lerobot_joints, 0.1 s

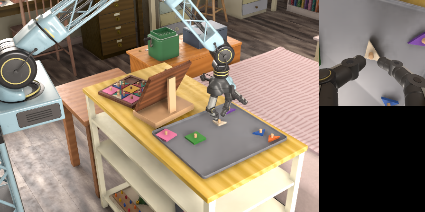R joints 2 55 -8 88 11 37 -33, 793 -100 56, 1 0 -100, 96 29 1, 20, tips 0 -23 175, 30 126 156, 0 20 179, -30 126 156. Torso joints 574. Base. Camera -34 -1352 983, 35 79 -51, 90 -43 -4
{"j1.pos": 2.0, "j2.pos": 55.1, "j3.pos": -8.4, "j4.pos": 88.1, "j5.pos": 11.2, "j6.pos": 37.5, "j7.pos": -32.8, "grip.pos": 13, "thumb_x.pos": 0.0, "thumb_y.pos": -22.7, "thumb_z.pos": 175.5, "index_x.pos": 30.3, "index_y.pos": 125.8, "index_z.pos": 156.0, "middle_x.pos": 0.0, "middle_y.pos": 20.3, "middle_z.pos": 178.6, "ring_x.pos": -30.3, "ring_y.pos": 125.9, "ring_z.pos": 155.9, "t1.pos": 574.3, "forward.pos": 0.0, "left.pos": 0.0, "turn_left.pos": 0.0}

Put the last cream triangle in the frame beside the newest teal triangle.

{"j1.pos": 2.1, "j2.pos": 56.2, "j3.pos": -8.2, "j4.pos": 87.7, "j5.pos": 11.2, "j6.pos": 36.7, "j7.pos": -32.7, "grip.pos": 13, "thumb_x.pos": 0.0, "thumb_y.pos": -22.9, "thumb_z.pos": 175.5, "index_x.pos": 30.3, "index_y.pos": 127.6, "index_z.pos": 154.1, "middle_x.pos": 0.0, "middle_y.pos": 20.2, "middle_z.pos": 178.6, "ring_x.pos": -30.3, "ring_y.pos": 128.3, "ring_z.pos": 153.2, "t1.pos": 574.3, "forward.pos": -0.1, "left.pos": 0.0, "turn_left.pos": 0.0}
